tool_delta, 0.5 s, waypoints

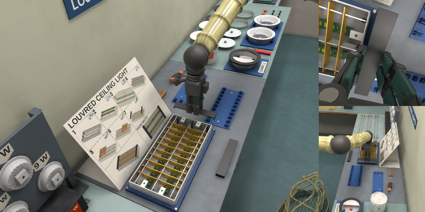R 87 722 803, -1 100 0, 46 0 89, 31. Camera 812, -5 66 75, 100 8 0

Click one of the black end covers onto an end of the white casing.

R499460510500500500470
